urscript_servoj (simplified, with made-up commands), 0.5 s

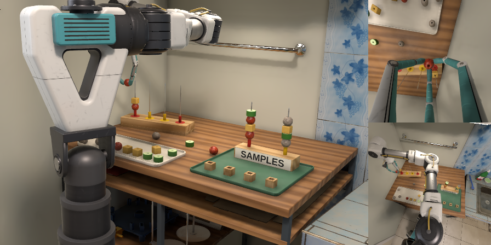R joints 90 64 -77 97 90 -101 35, 583 -428 202, -1 1 -100, 100 -3 -1, 23, tips 0 -20 198, 15 8 199, -15 8 199. Torso joints 327. Base. Camera -958 381 501, 79 -56 -26, -57 -82 2
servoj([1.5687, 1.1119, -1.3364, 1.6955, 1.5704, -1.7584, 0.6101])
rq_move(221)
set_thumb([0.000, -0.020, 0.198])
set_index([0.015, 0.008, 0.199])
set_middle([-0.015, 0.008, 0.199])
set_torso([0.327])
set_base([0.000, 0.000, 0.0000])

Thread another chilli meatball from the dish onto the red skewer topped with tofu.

servoj([1.6403, 0.9482, -1.3607, 1.2498, 1.4979, -1.7838, 0.2880])
rq_move(243)
set_thumb([0.000, -0.010, 0.196])
set_index([0.004, 0.000, 0.194])
set_middle([-0.004, 0.002, 0.195])
